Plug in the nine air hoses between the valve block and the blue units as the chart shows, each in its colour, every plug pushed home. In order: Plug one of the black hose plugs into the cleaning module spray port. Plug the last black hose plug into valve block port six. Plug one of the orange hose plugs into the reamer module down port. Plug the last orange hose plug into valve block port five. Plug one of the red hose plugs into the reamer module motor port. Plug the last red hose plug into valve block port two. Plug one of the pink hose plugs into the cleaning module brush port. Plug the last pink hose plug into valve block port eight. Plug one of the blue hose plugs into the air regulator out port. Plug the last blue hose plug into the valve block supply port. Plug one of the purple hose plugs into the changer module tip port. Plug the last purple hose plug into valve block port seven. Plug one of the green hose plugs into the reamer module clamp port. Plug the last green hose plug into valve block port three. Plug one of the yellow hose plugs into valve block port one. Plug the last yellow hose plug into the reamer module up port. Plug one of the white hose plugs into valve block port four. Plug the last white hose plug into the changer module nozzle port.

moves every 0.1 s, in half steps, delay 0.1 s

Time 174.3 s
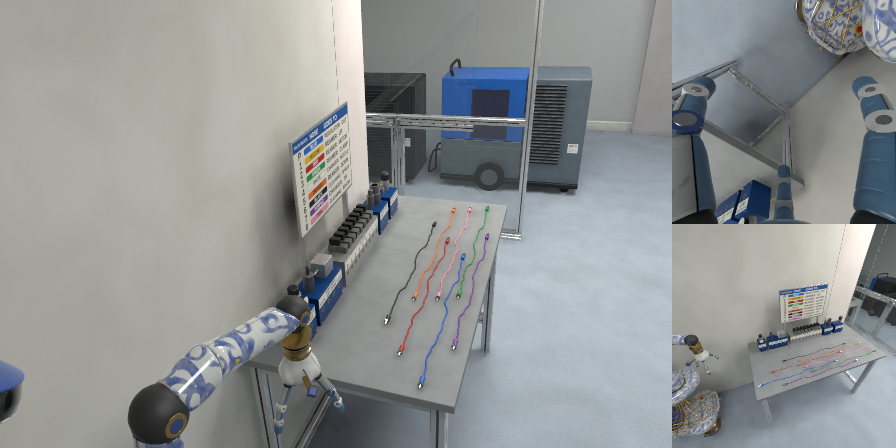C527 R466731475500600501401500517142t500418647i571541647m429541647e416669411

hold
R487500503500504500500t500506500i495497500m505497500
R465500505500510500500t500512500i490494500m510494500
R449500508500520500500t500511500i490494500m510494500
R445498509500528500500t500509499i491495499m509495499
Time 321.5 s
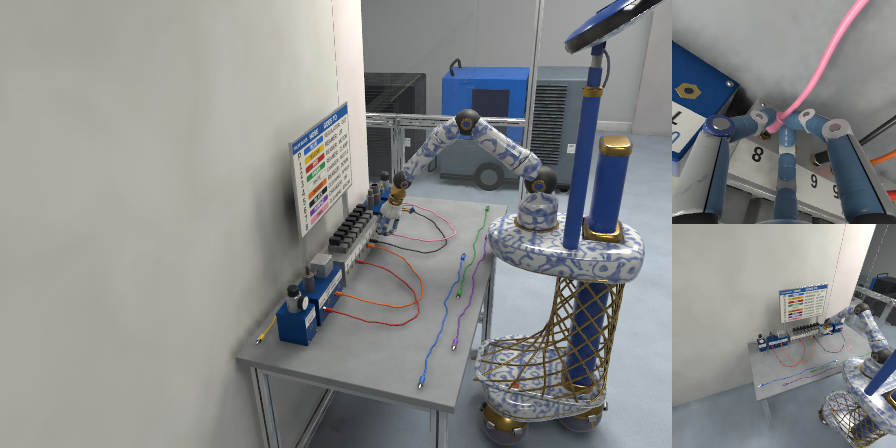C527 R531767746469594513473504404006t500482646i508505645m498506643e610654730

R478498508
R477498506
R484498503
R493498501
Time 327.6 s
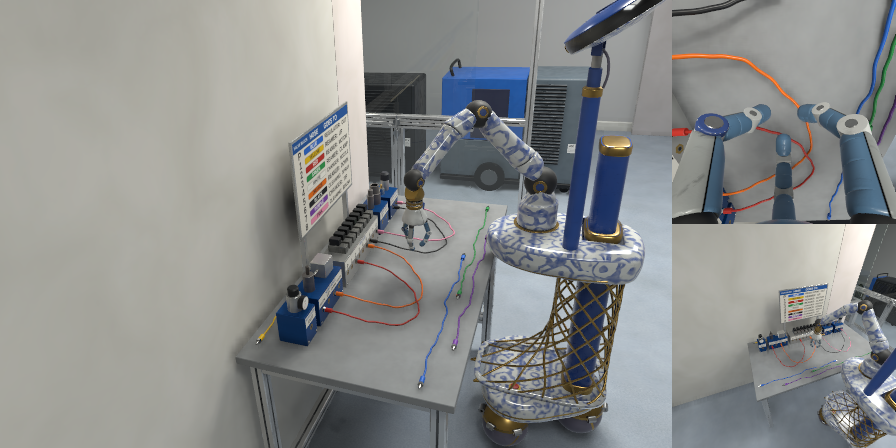C527 R555750684500600500558500418033t500476647i521512647m478512647e615642715

B500523500
B500528500
B501533500
B501537500
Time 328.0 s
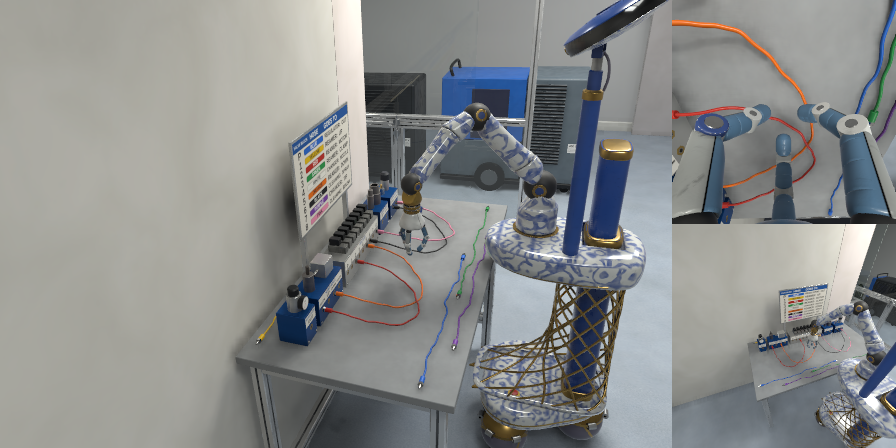C527 R551750674500600500558500418033t500476647i521512647m478512647e611642704

B500541500
B500546500
B500548500
B501551500
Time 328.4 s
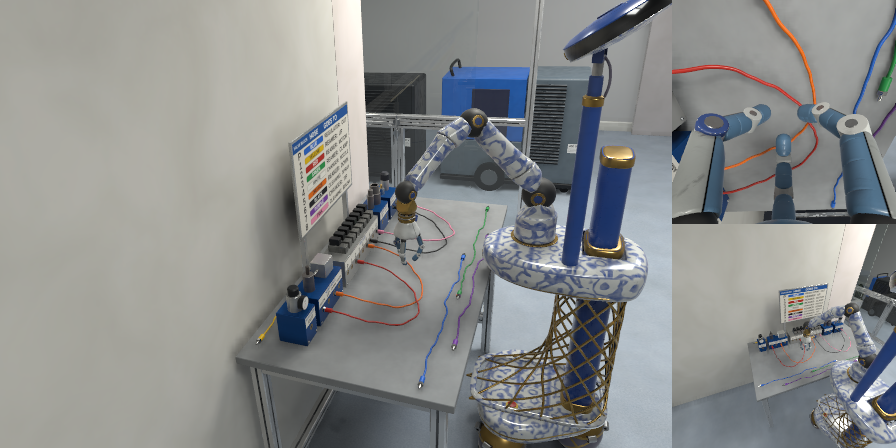C527 R544750656500600500558500418033t500476647i521512647m478512647e604642686

B501552500
B500554500
B500555500
B500556500
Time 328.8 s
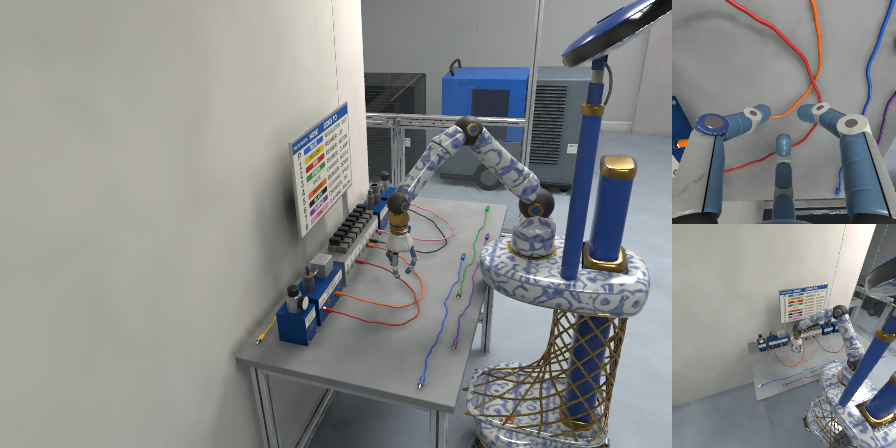C527 R535750635500600500558500418033t500476647i521512647m478512647e595642666

B501556500
B501554500
B500554500
B500553500
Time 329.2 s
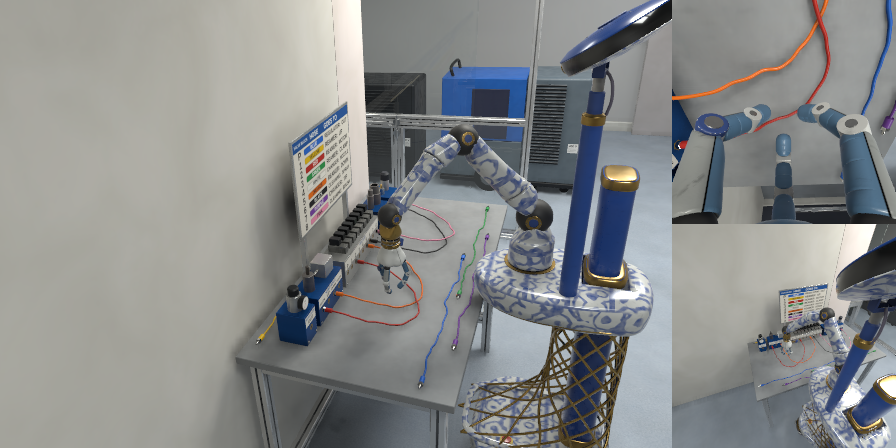C527 R526750614500600500558500418033t500476647i521512647m478512647e587642644

B500551500
B501548500
B501544500
B500541500
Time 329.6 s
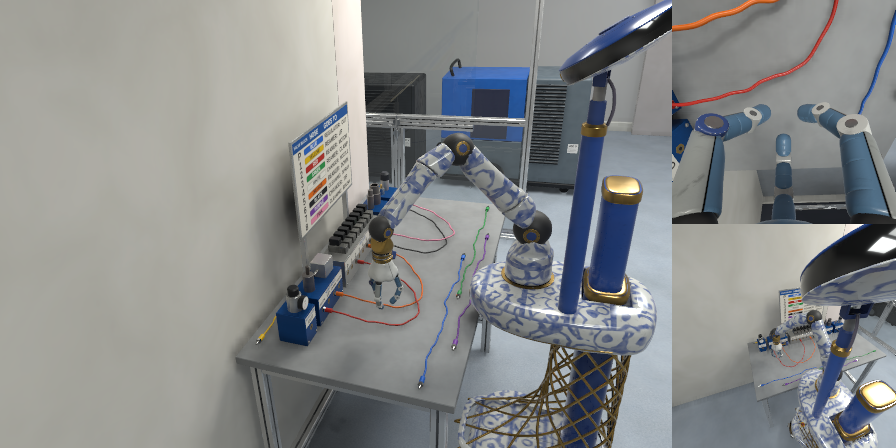C527 R518750595500600500558500418033t500476647i521512647m478512647e579642625

R500500500 B500537500
B500532500
B500528500
B500523500
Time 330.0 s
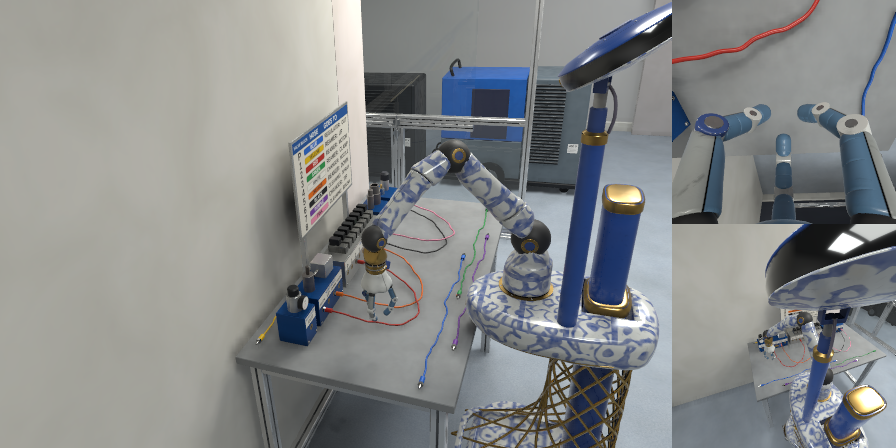C527 R513750582500600500558500418033t500476647i521512647m478512647e574642612

B500518500
B500512500
B500507500
hold
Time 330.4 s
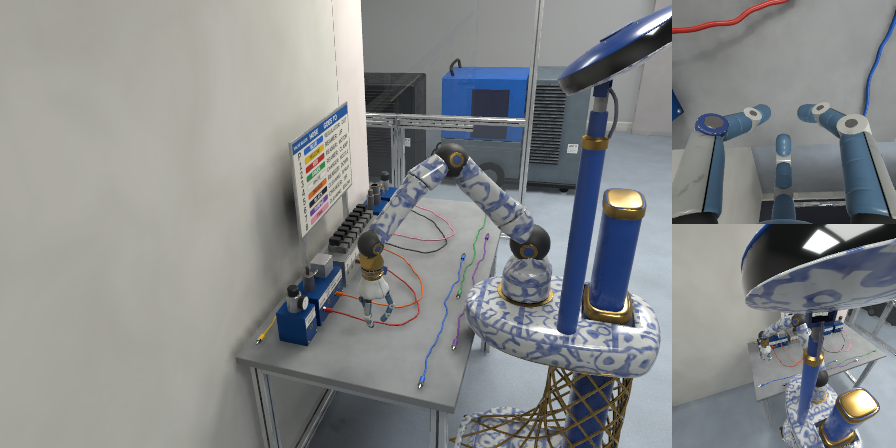C527 R511750576500600500558500418033t500476647i521512647m478512647e571642607

hold
hold
R516504482500494500500
R532508461500486500500
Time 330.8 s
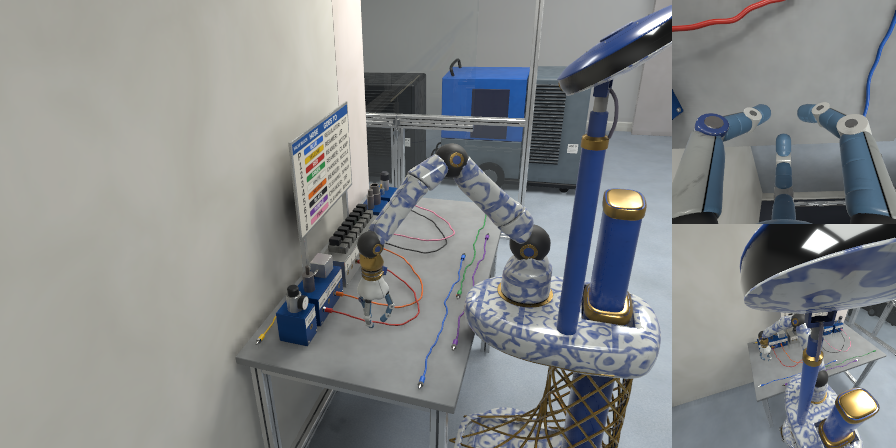C527 R512751575500600500559500419033t500476647i521512647m478512647e572642606

R546510442500476500500
R552512434500468500500
R557514430500464500500
R558516429500464500500
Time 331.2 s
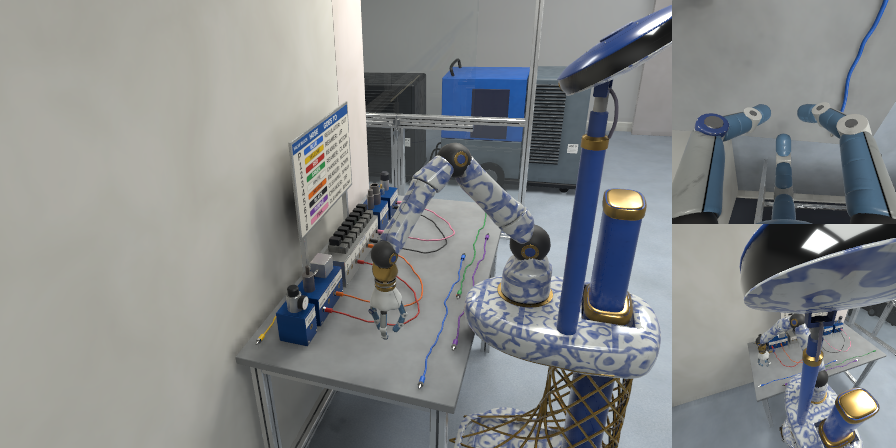C527 R523753562500600500575500433033t500476647i521512647m478512647e573640601

R557520430499464498500
R555526435499464498500
R552532437499464498500
R547540444500464500500
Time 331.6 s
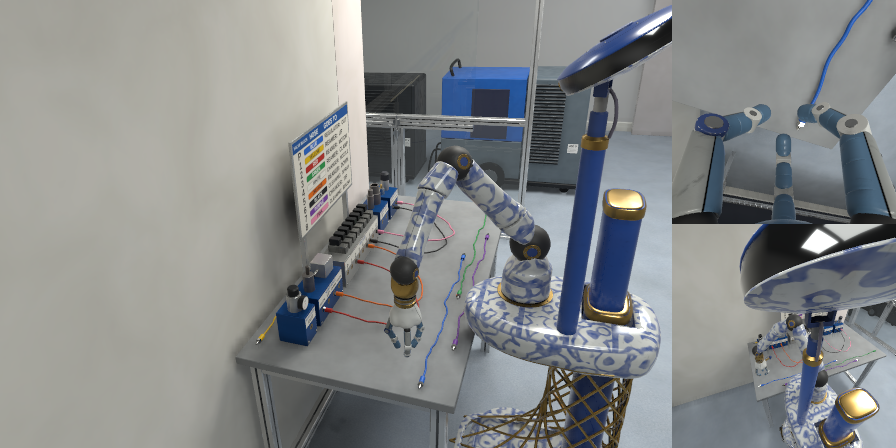C527 R534759547500600500589500455033t500476647i521512647m478512647e571641594

R529544463500472500500
R513540484498480501500
R505524496
R501508502500496500500
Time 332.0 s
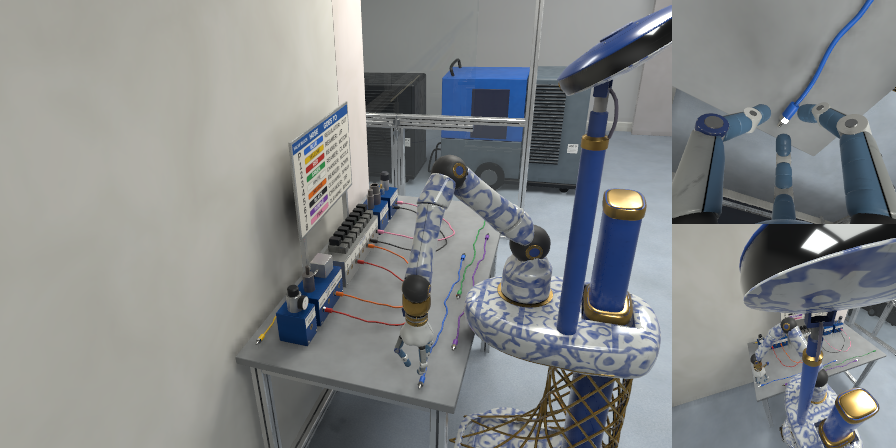C527 R538767542500600500595500470033t500476647i521513647m478512647e567645590

R500500500
hold
R502502499
R515522493
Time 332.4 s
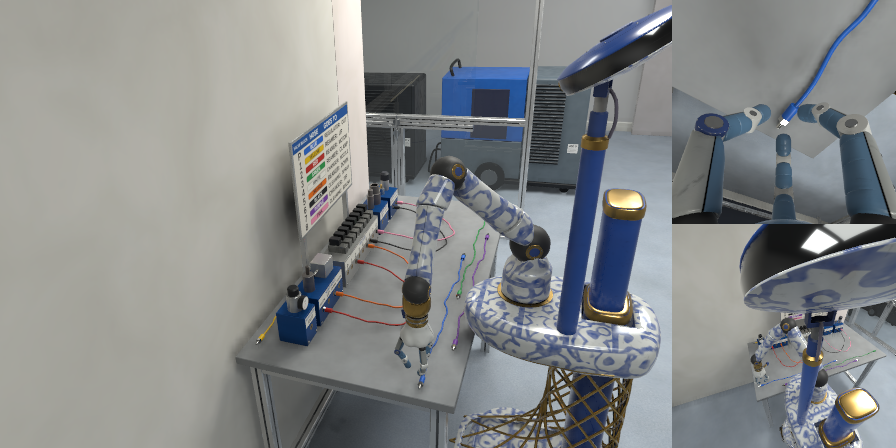C527 R538767542500600500596500471033t500476647i521513647m478512647e567645590

R527542489499502498500
R521544491
R509534498
R501524502
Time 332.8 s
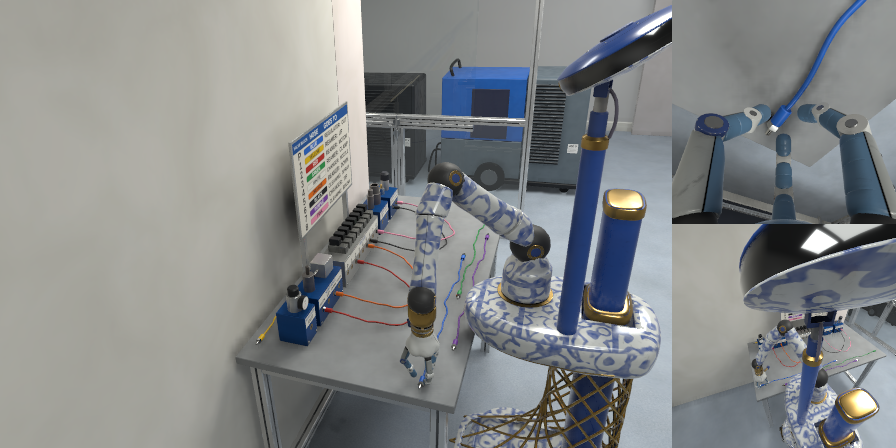C527 R542776541501600500595499470033t500476647i521513647m478512647e564649585

R500516500
R500508500
hold
hold
Rt500505500i495497500m505497500
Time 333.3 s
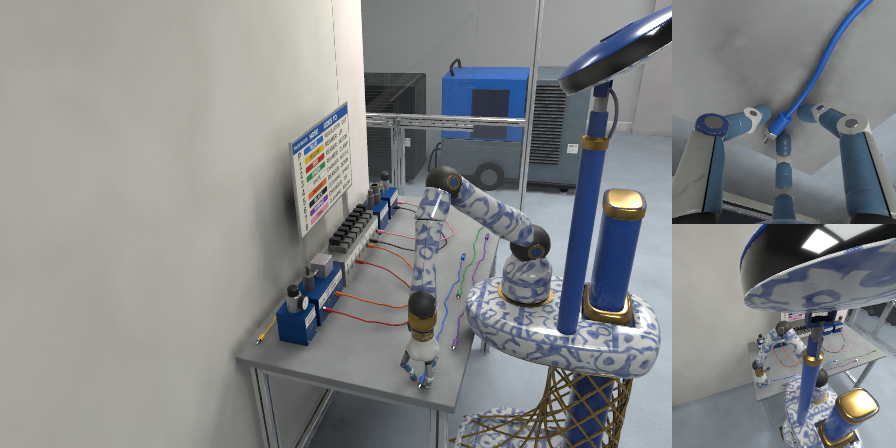C527 R542778541500600500595500470033t500476647i521513647m478512647e563650585

hold
Rt500506500i495497500m506497500
Rt500505500i495497500m506497500
Rt500505500i495497500m506497500
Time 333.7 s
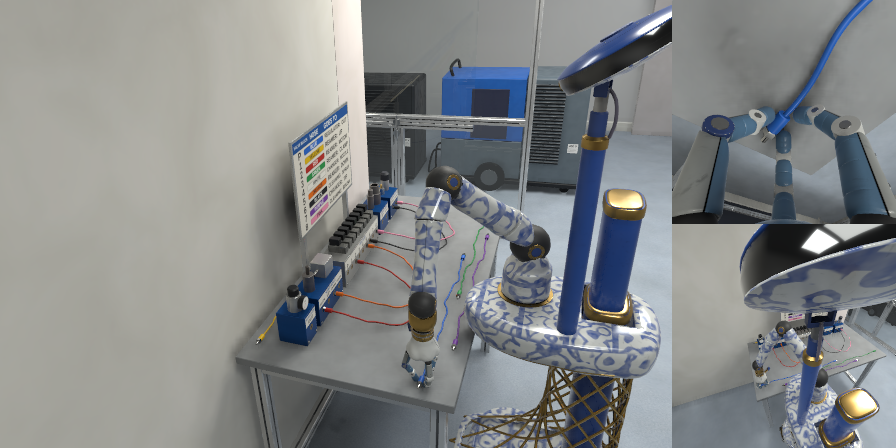C527 R542778541500600500595500470021t500481647i516509647m484509647e563650585

Rt500500499i495497499m501500499
Rt500499499i494496499
Ri494496499
hold
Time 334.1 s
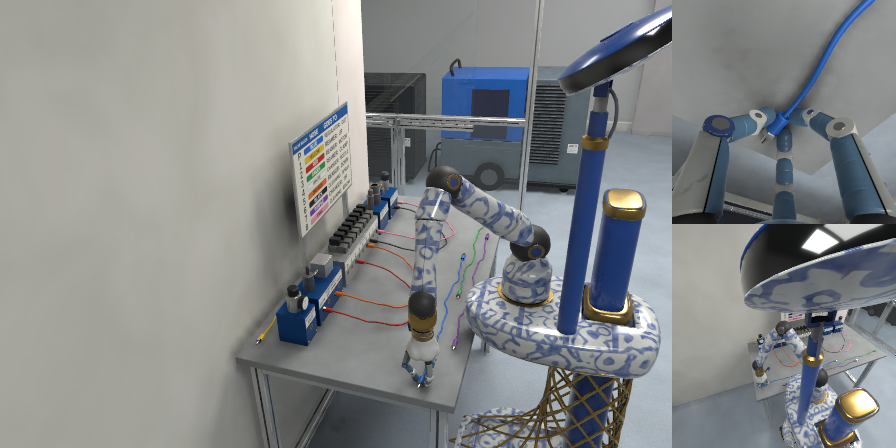C527 R542778541500600500595500470017t500481647i511507647m485509646e563650585

Ri495497500
Ri495497499
Ri499499499
Rt500513494i485491489m515491492
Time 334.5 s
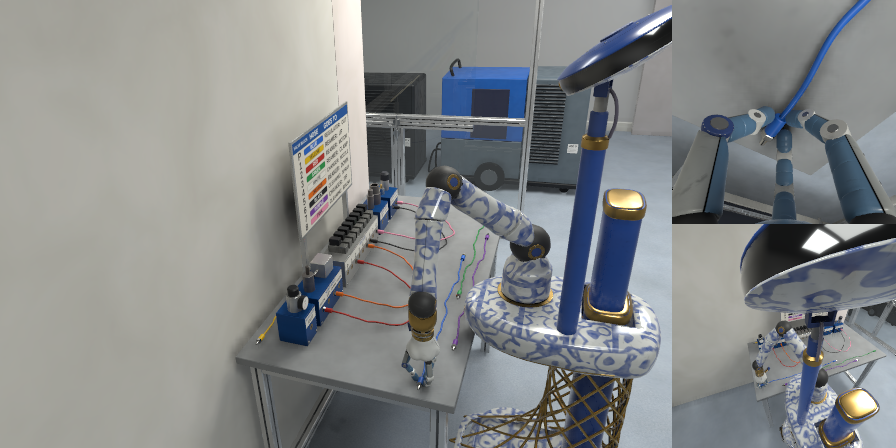C527 R542778541501600500595500470016t500480647i509505647m485509646e563650585

Rt500524487i472483477m528483480
Rt500527484i469481472m530482476
Rt500521489i478485481m519487485
hold
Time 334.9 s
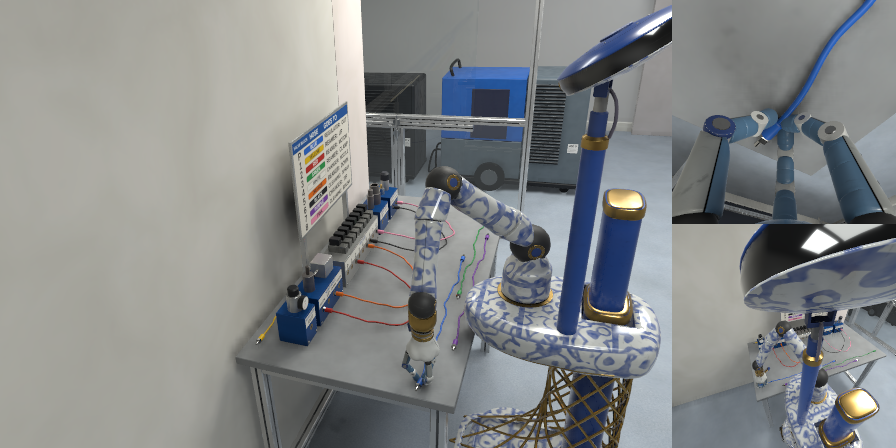C527 R542778541500600500595500470004t500484645i503503644m493506643e563650585

Rt500522487i477485479m521486483
Rt500521489i478486481m519487485
hold
Rt500523487i475484477m522485482
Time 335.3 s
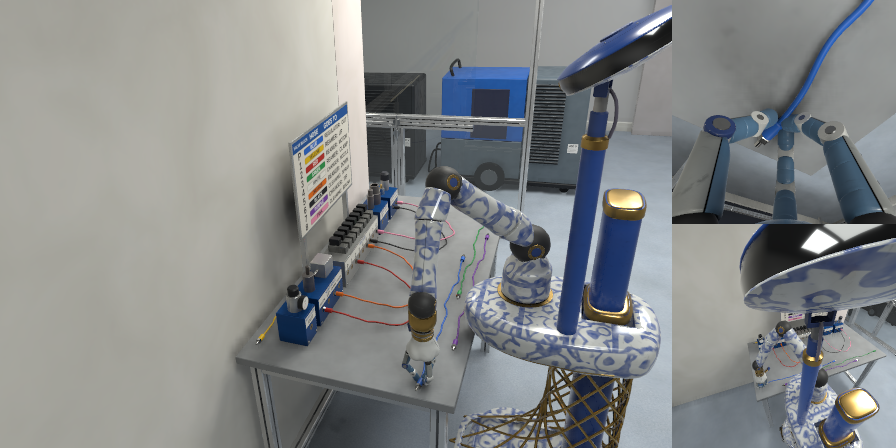C527 R542778541500600500595500470005t500484645i503504644m493507643e563650585

Rt500525485i473483475m524484480
Rt500526484i472482473m525483478
hold
Rt500522486i475485476m520485481
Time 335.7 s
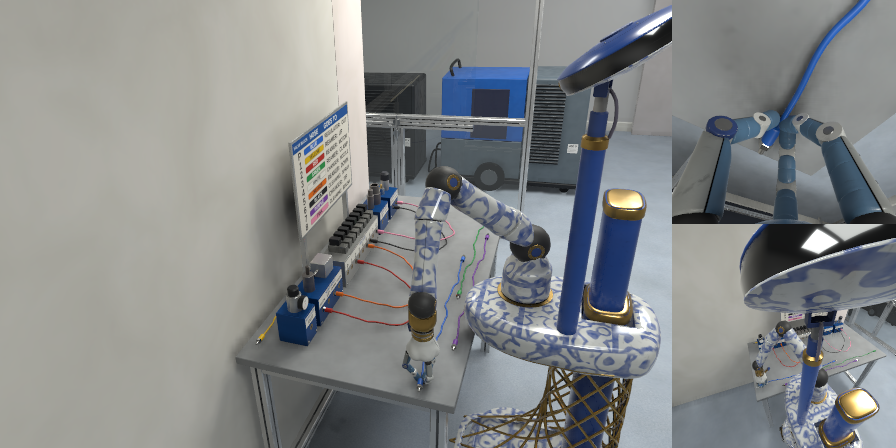C527 R542778541500600500595500470000t500486644i502502643m496506641e563650585

Rt500517490i482488483m515488487
Rt500504497i500499496m500496498
Rt500492501i516508502m486504504
Rt500489503i520510504m484505505
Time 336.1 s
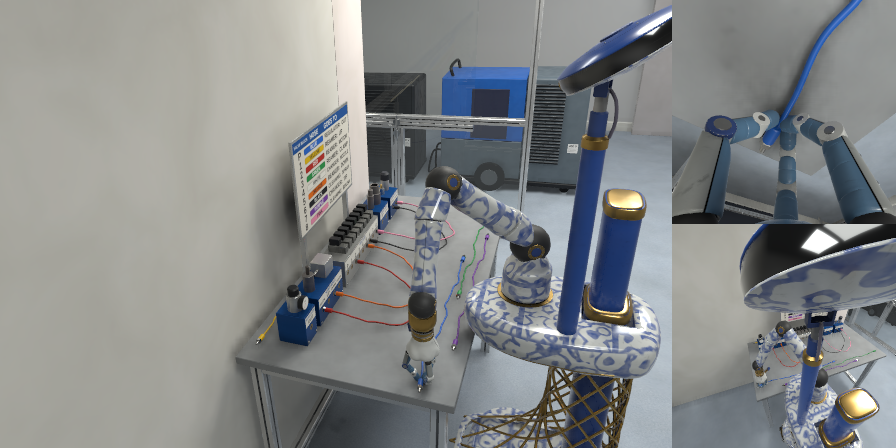C527 R542778541500600500595500470006t500484644i504504642m493508642e563650585

Rt500489503i522510505
Rt500495501i510506502m492503502
Ri503502500
Rt500499500i499500500
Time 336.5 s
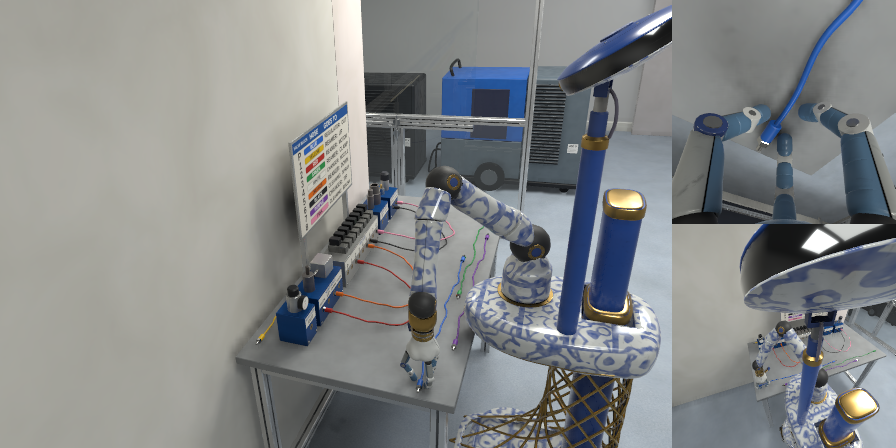C527 R542778541500600500595500470034t500475646i522513647m479513647e563650585

Ri499499500
hold
hold
Rt500499501
hold
R499500498
R499502498
hold
Rt500499500
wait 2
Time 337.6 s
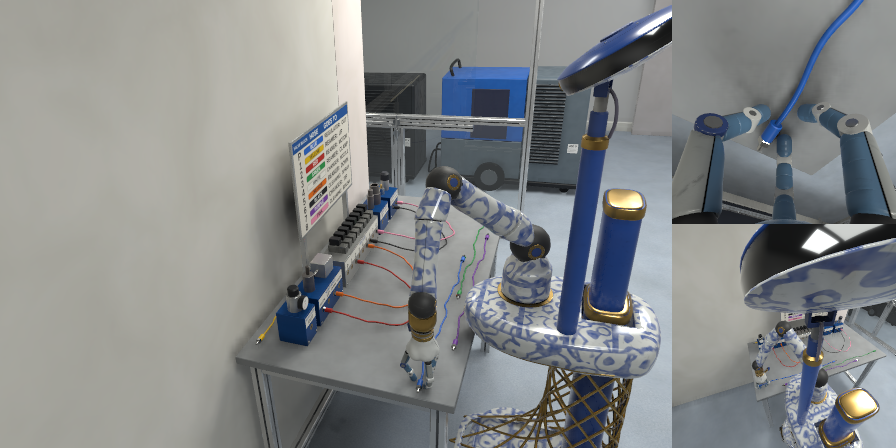C527 R542778540500600500595500470034t500475646i522512647m479513647e563650584

R500498500
R499492498t500500501
R494494489500494500500
R487498477500488500500t500501500
R488504479
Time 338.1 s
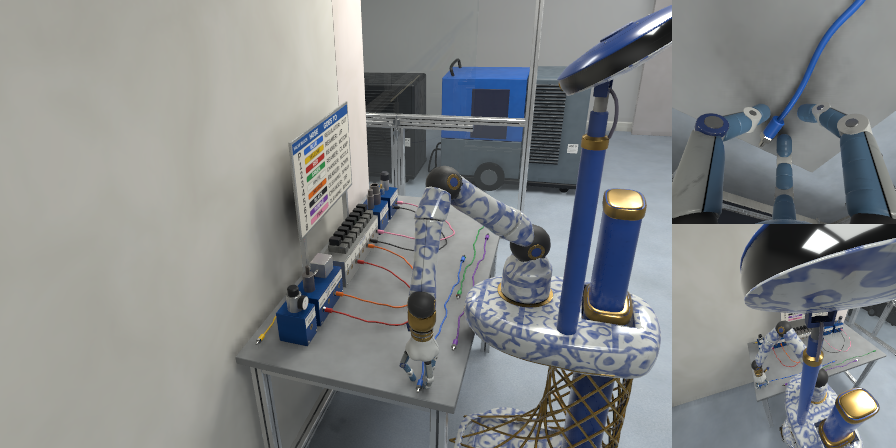C527 R540777538500600500596500474034t500475647i522512647m479513647e562651584

R495508491
R500508500
hold
hold
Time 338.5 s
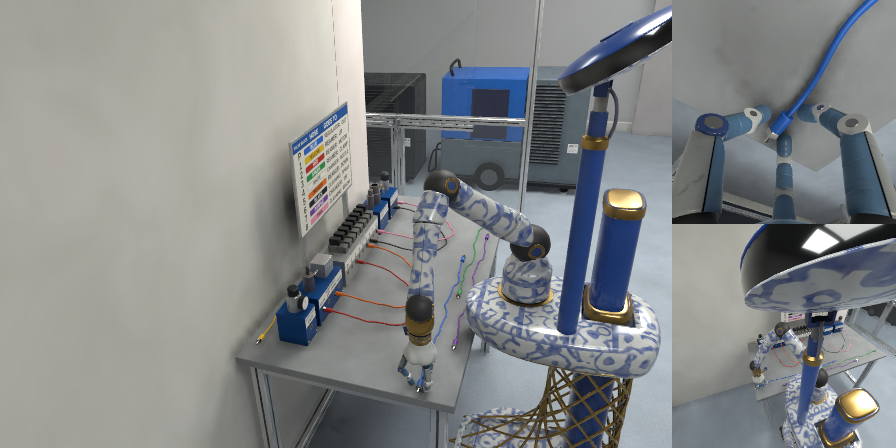C527 R540778537500600500597500475033t500476646i522512647m479513647e561652583

R501502502500498500500t500501500i499500500m501499500
Rt500505500i496498500m504497500
R500502500500500500500
Rt500505500i496498500m504497500
Rt500505500i496498500m504497500
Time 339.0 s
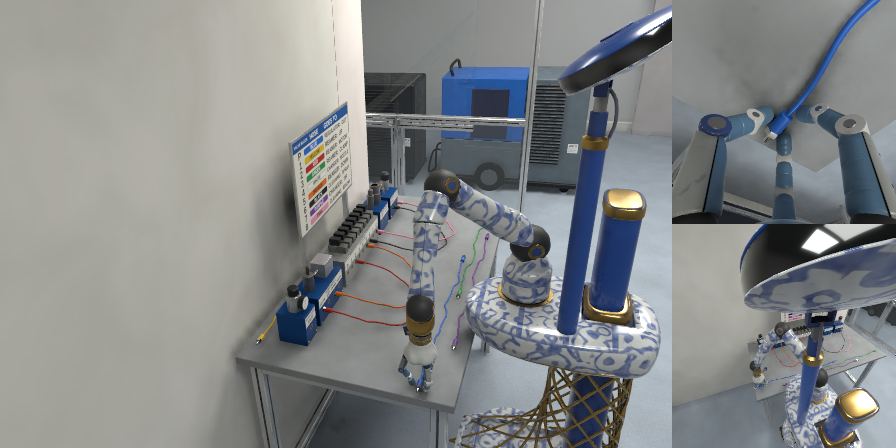C527 R539778537500600500597500475025t500480646i519511647m482511647e561652583

R501502502t500505500i496498500m504498500
Rt500499500i496497500m501500500
Rt500499500i495497500
R501504502m499500500
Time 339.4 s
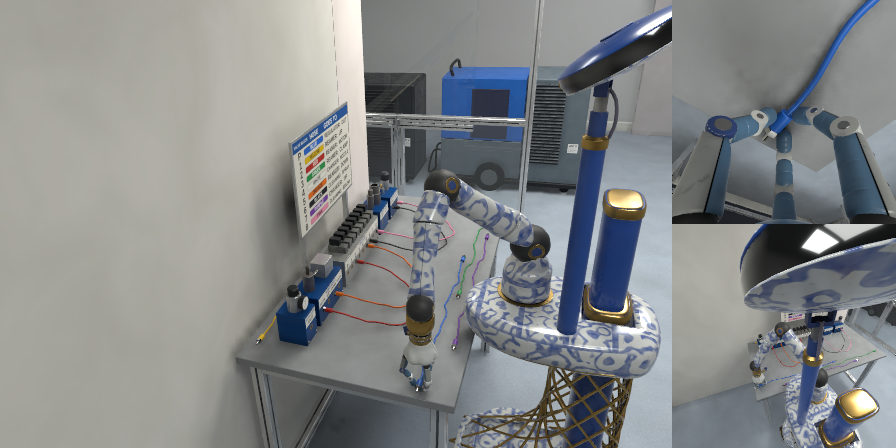C527 R540778537500600500597500475021t500481647i515509647m484510647e561652583

Rt500503498i497498498m504498498
Rt500516492i482489488m519488489
Rt500527484i470482475m532481476
Rt500528483i469481473m530482475
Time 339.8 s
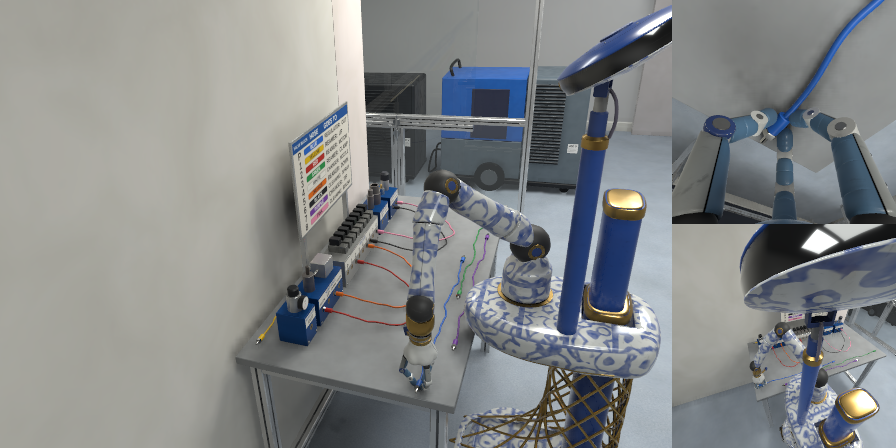C527 R539778537500600500597500475009t500483646i509508644m494507642e561652583

Rt500530481i470480472m526482476
Ri470480472
hold
hold
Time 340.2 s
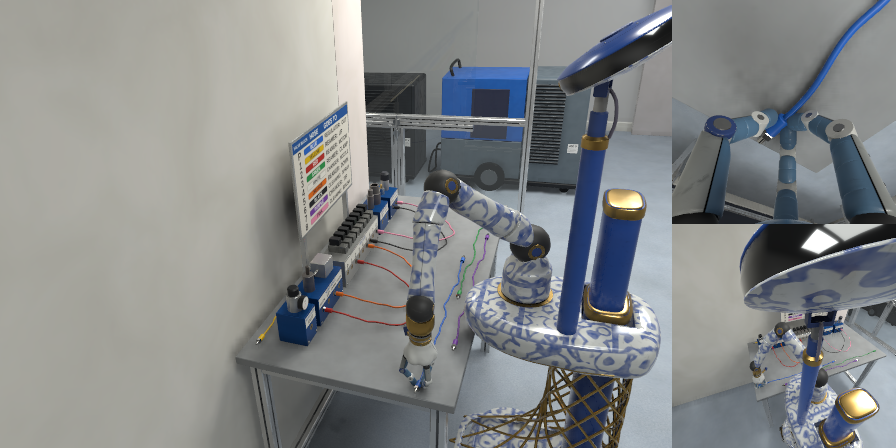C527 R540778537500600500597500475007t500484645i508508644m497507641e561652583

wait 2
R493476504500506500500
R485450507500516500500
R476434512500526500500t500525485i475483479m519484483
R467428517500532500500t500524486i476483480m518484484
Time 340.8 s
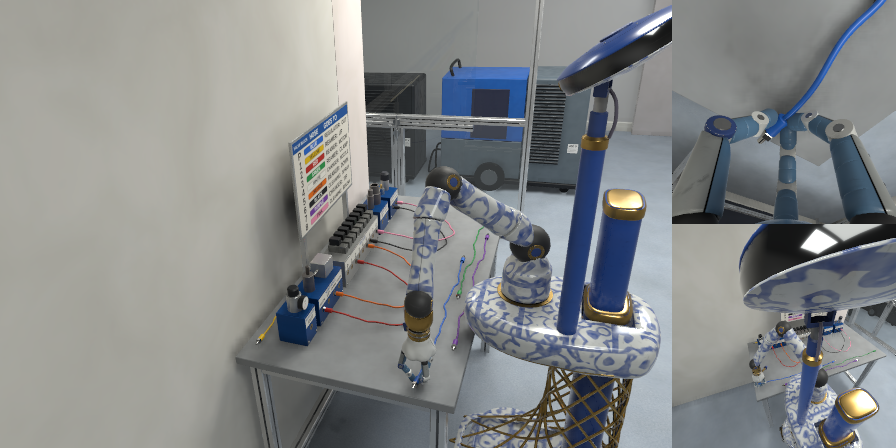C527 R538771538499600500595500468007t500484645i508508644m496507641e565647586

R454432522500536500500t500527483i473481476m521483480
R446442531500538500500t500530480i470480472m524481476
R437454536500538500500
R434464539498538501500t500528482i473481475m521482479
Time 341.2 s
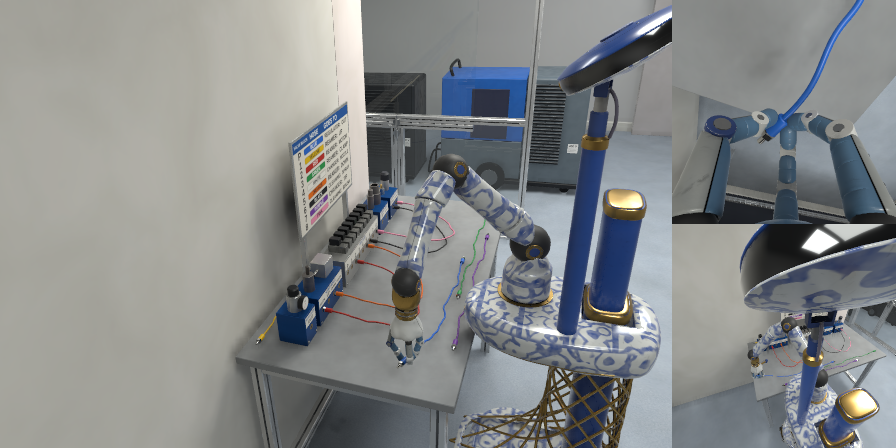C527 R528758543499600500583501444007t500484645i508508644m497507641e569643592

R430474541498538501500t500523487i478484482m516485486
R427480544500538500500t500522488i479485483m515486487
R427488547500536500500
R427494547501536502500t500522488
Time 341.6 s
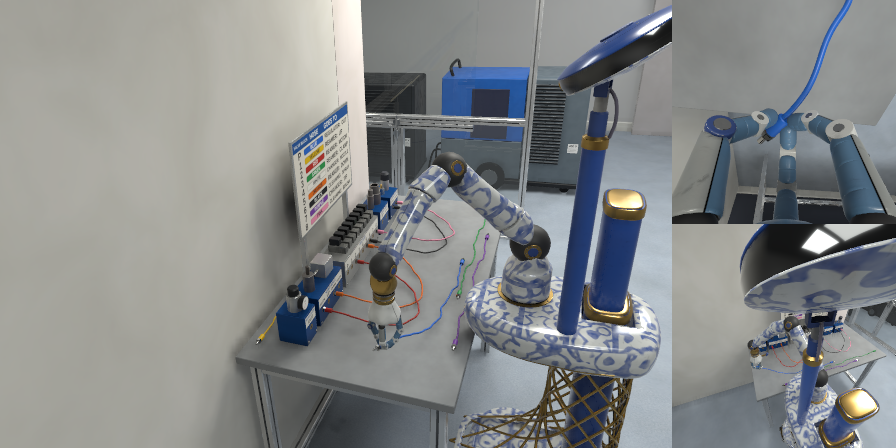C527 R513752552499600499564500423008t500484646i508508644m496507642e566646596

R430496550501538502500t500523486i477484481m516485485
R431498551500538503500
R432502556500538503500t500523487i478484482m516486486
R437506556501536502500t500525486i476483480m518484484
